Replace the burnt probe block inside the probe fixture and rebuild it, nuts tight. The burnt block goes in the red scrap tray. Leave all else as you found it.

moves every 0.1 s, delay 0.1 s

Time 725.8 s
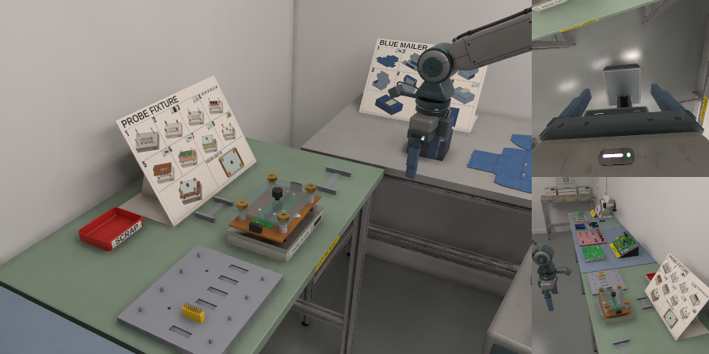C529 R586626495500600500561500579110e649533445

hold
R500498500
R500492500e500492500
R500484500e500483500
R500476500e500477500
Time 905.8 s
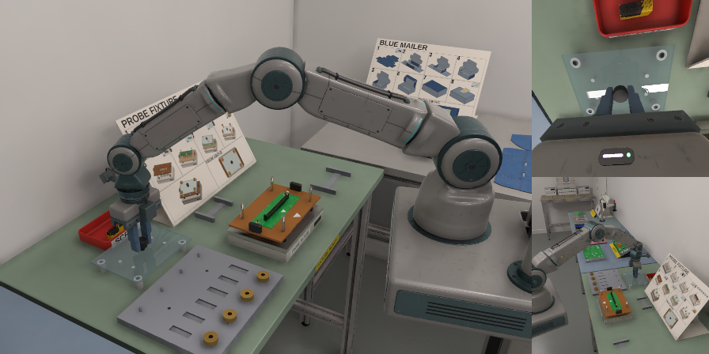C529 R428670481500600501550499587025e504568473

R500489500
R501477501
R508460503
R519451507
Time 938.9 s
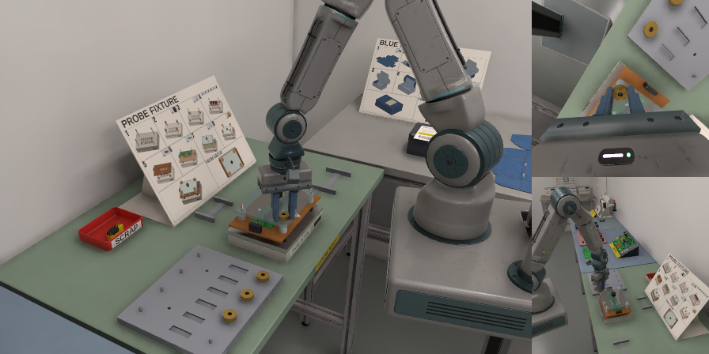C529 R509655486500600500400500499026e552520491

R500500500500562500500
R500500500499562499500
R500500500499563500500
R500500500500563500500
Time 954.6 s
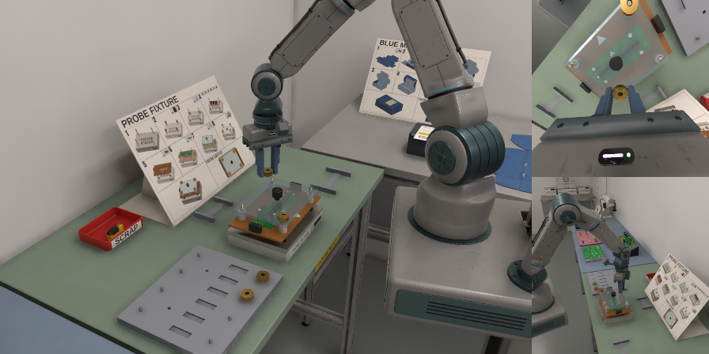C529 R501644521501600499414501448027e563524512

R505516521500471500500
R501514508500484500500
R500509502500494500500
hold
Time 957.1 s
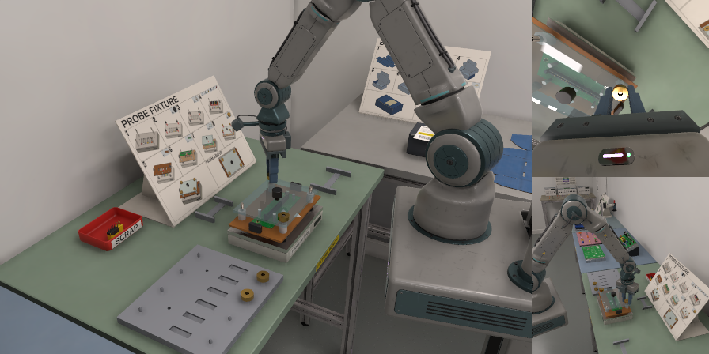C529 R503654532501600500504500600027e548526501

R500501500500563499500
R500501500500563500500
R500501499501563500500
R500502499501562499500
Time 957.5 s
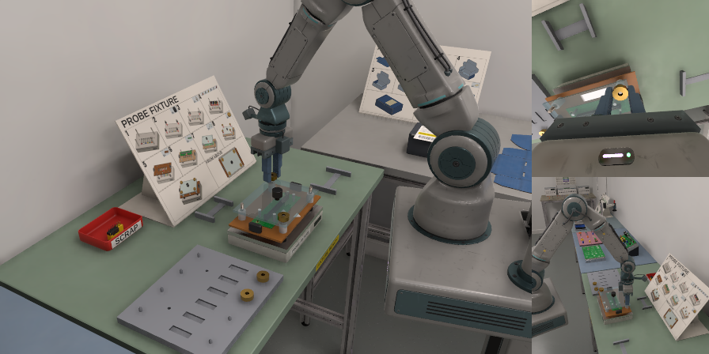C529 R503654532501600500574500567027e544526496

R500502499500562499500
R500502499500563500500
R500502499500563500500
R500502499500563499500
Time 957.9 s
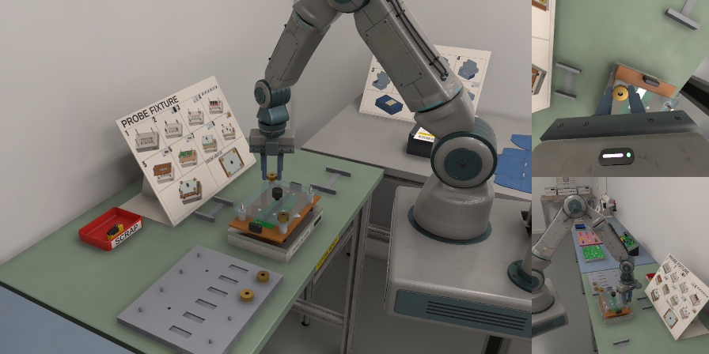C529 R503654532501600500596499473027e537528486

R500502499500562499500
R500502500500562499500
R500502500500563499500
R500502500501563499500
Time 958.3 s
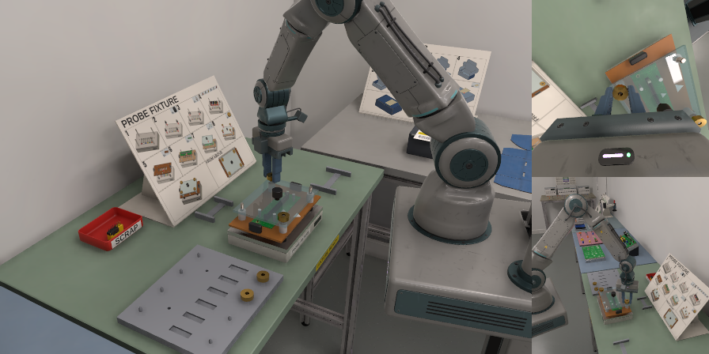C529 R503654532501600500550499413027e532530481

R500502500501563499500
R500502500501563500500
R500502500501560500500
R500502500501547499500
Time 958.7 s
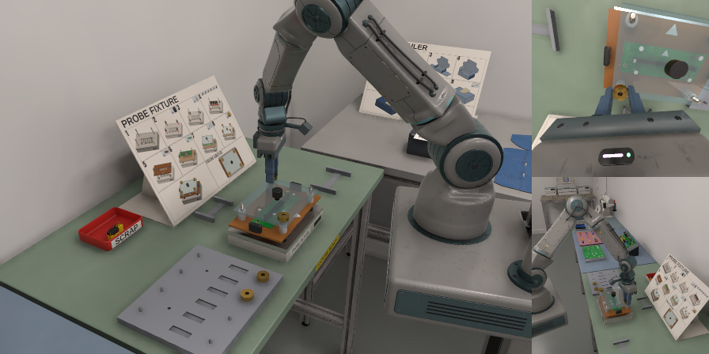C529 R503654532501600500454500411027e524536471

R500502500501532499500
R500502500500517499500
R501502500500506500500
hold
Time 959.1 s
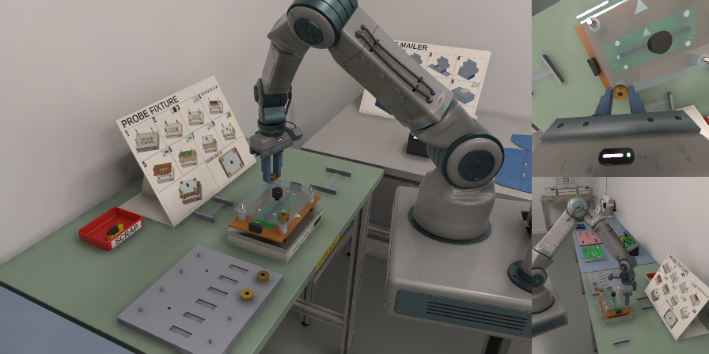C529 R503654532501600500429501429027e522538468

hold
R500502500500499499514
R500502500500499499507
hold
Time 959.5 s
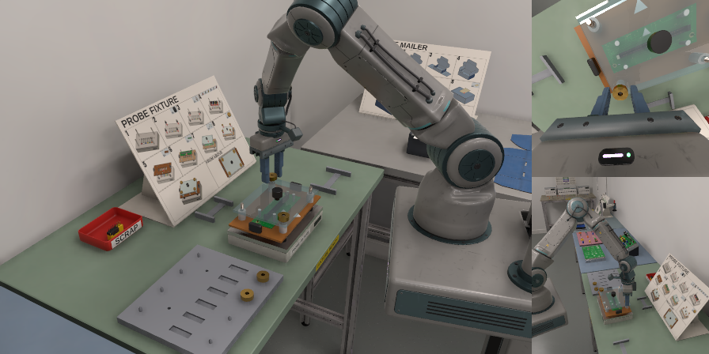C529 R503654532502600500429501429034e522538468

R501501500
R501500500500496500500
R500500500500475500500
R500500499499452500500
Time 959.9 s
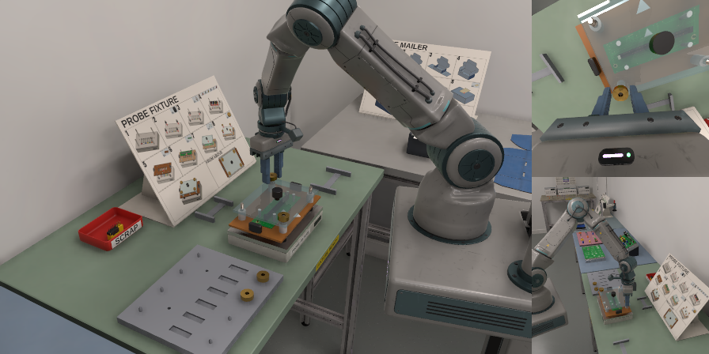C529 R503654532502600500433501426034e522538468

R501500500499440500500
R500499500499438501500
R500499500499437501500
R500500500499437500500
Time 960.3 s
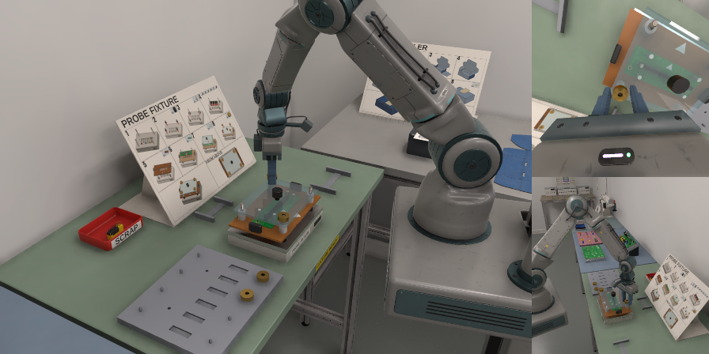C529 R503654532501600500511500401034e527533475

R500500500499437500500
R499499500499437500500
R500499500500437501500
R500499500500438501500
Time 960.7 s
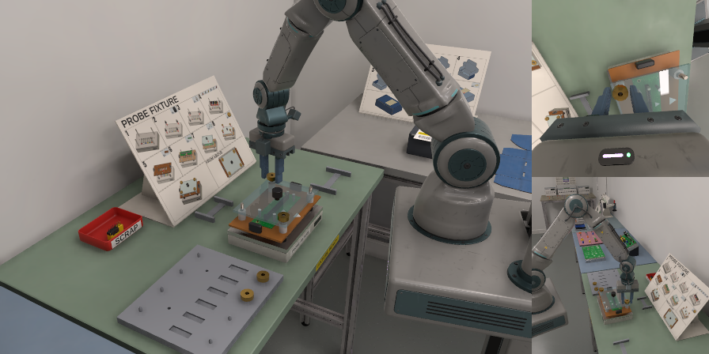C529 R503654532501600500590499457034e535529485

R500500500499438500500
R500500500499437500500
R500500501500437500500
R500499500500438500500
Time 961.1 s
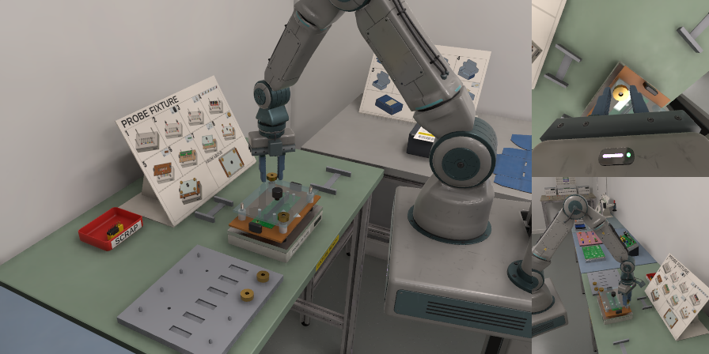C529 R503654532501600500590499544034e541527492

R500499500499438500500
R500500500499437500500
R500500500500437500500
R500500500500438500500
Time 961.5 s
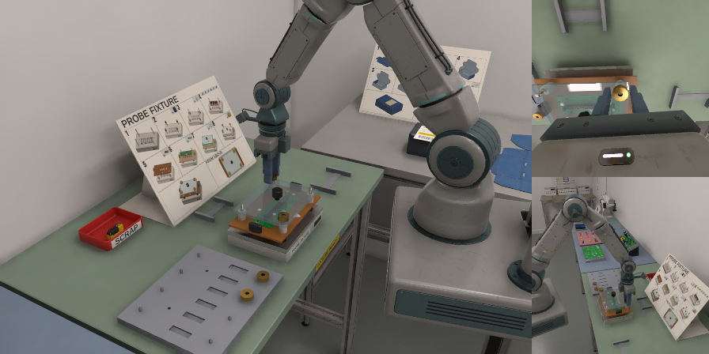C529 R503654532501600500533500595034e545526498

R500499500500438500500
R501500500499437500500
R500500500499437500500
R500500500500438501500
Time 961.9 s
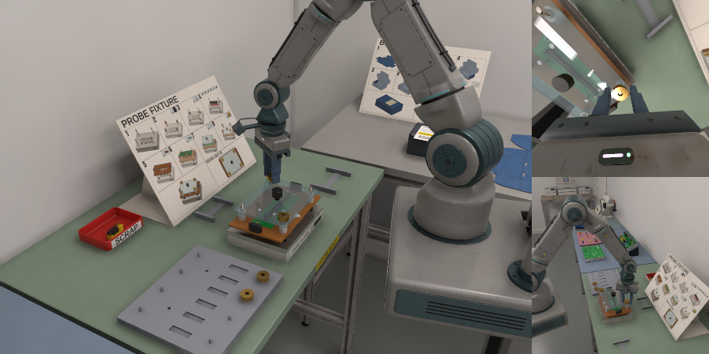C529 R503654532502600500446501584034e550527505

R500500500500438501500
R501500500500437500500
R500499500500437500500
R500499500500438500500
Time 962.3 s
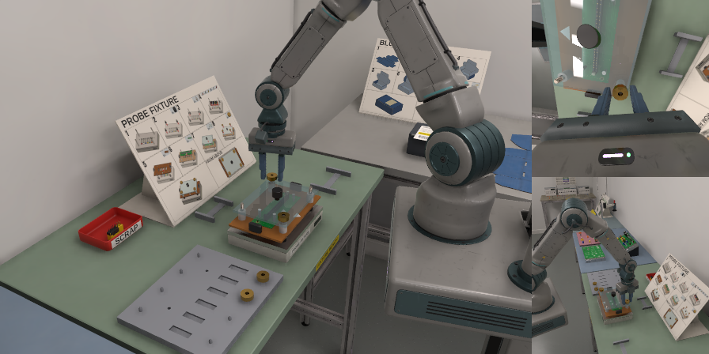C529 R503654532502600500401502511034e556528512

R500500500499438500500
R500500500499440500500
R500500500500452501500
R500500500500468501489
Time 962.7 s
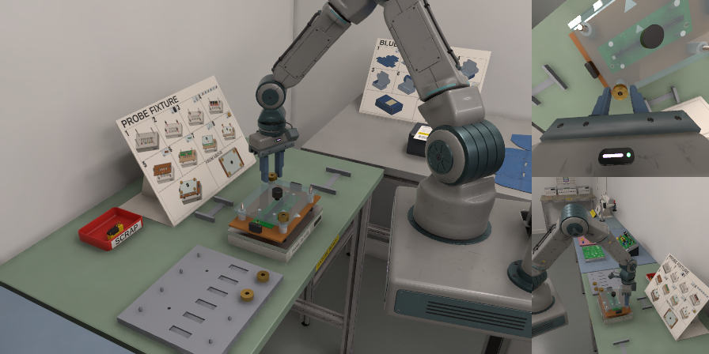C529 R503654532502600500427501432034e561531521

R500500500500484500500
R500500500500494500500
hold
R500500500500505500500
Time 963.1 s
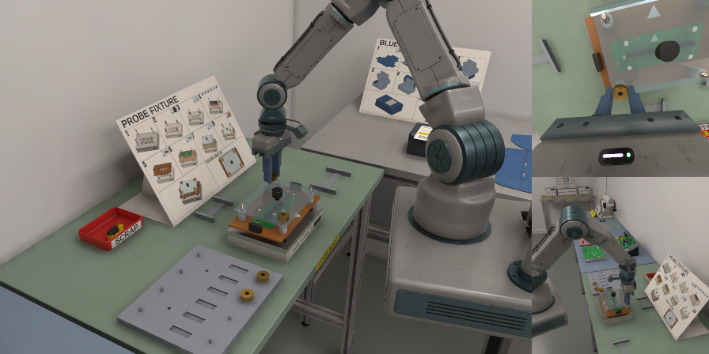C529 R504654532501600500444501417027e563533523

R500500500500526500494
R500500500500548500500
R500501500500560500500
R500501500500562500500
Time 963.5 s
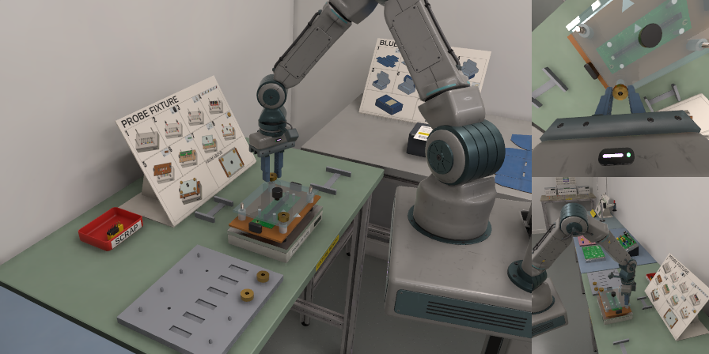C529 R504654532501600500408501460027e560530518

R500501500500563499500
R500501500500563499500
R500501500500563499500
R500501500500562499500
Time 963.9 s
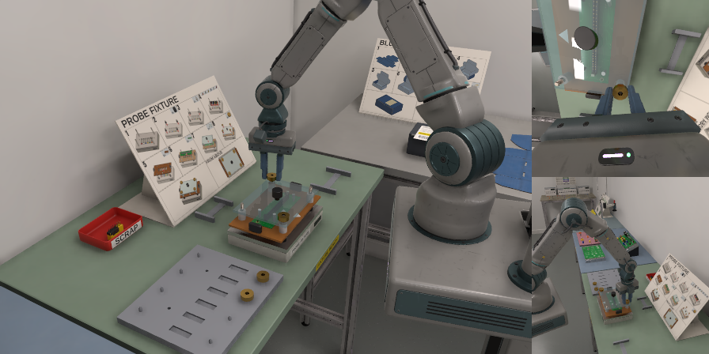C529 R503654532501600500412501547027e554528510

R500501500500562499500
R500501500500563499500
R500501500500563500500
R500501500500563500500
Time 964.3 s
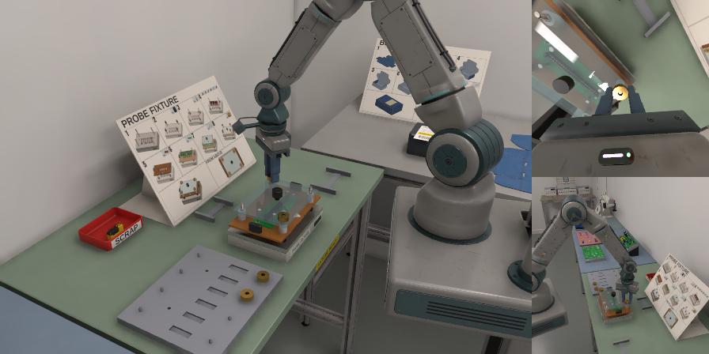C529 R503654532501600500482500598027e549526503

R500501500500563499500
R500501500500563499500
R500501500500562499500
R500502500501562500500
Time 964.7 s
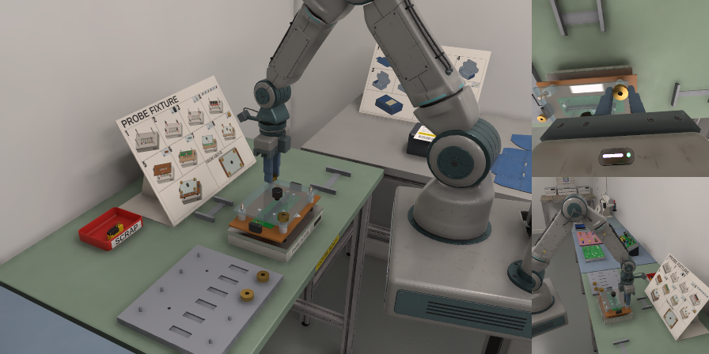C529 R503654532501600500557500582027e545526498

R500502500501563499500
R500502500501563499500
R500502500500562499500
R500502500500562500500
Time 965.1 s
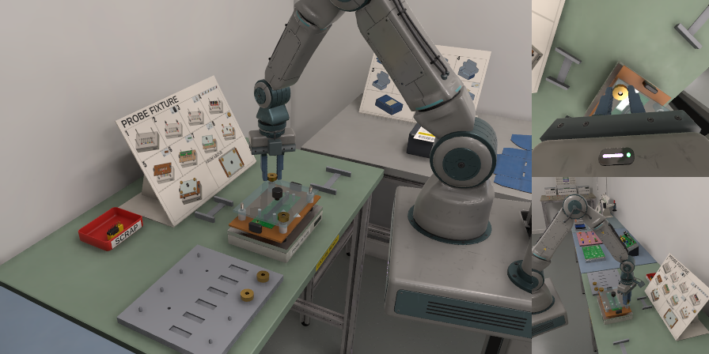C529 R503654532501600500600499507027e539527490

R500502500501563500500
R500502500501563499500
R501502500501563499500
R501502500500563500500
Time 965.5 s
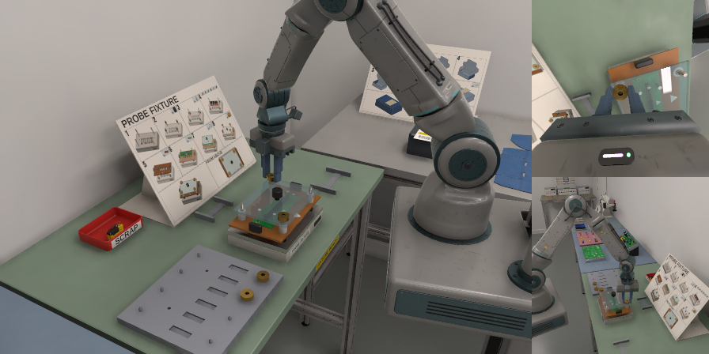C529 R503654532501600500559499419027e532530480

R501502500500563500500
R501502500501562499500
R501502500501562499500
R501502500501560499500
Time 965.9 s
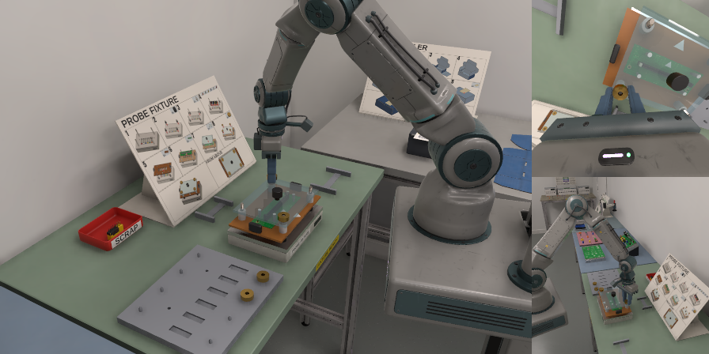C529 R503654532501600500474500403027e526534473

R501502500501548499500
R501502500500533499514
R501502500500517499507
hold
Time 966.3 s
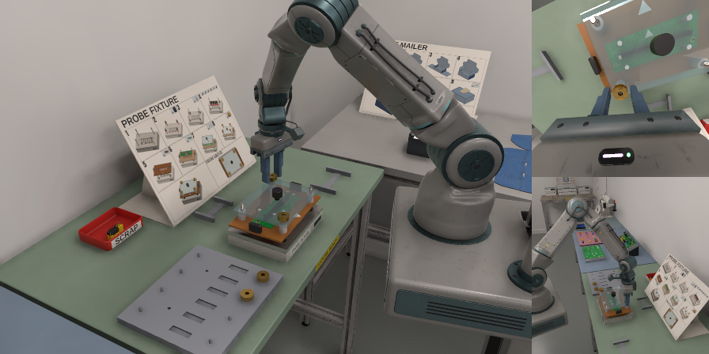C529 R503654532501600500430500429034e522538468

hold
hold
hold
R500500500500475500500
R500500499500450500500
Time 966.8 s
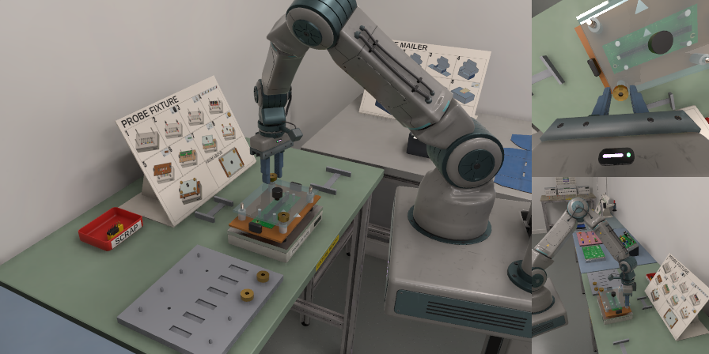C529 R503654532502600500429501429034e522538468

R501500500499438501500
R500500500499437501500
R500500500499437500500
R500499500499437500500
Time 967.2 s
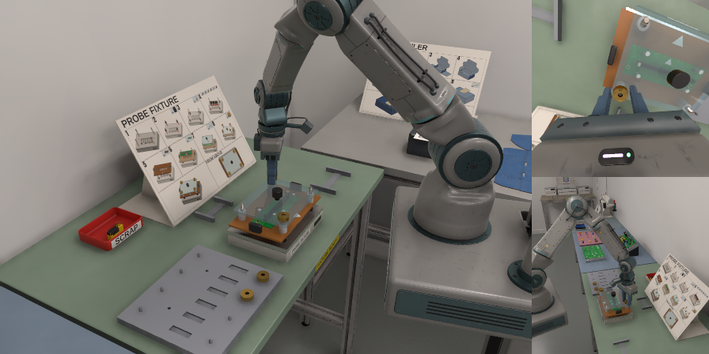C529 R503654532501600500511500401034e529532477

R500499500499437500500
R500499500499438501500
R500500500500438501500
R500500500500437500500
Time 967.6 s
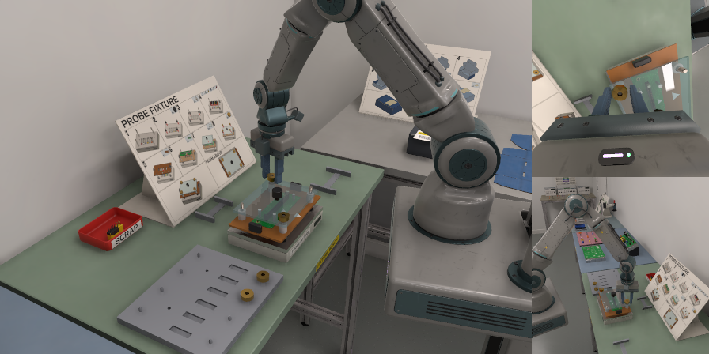C529 R503654532501600500585499447034e535529485

R500500500500437500500
R499500500499437500500
R500499501499438500500
R500499500499438500500
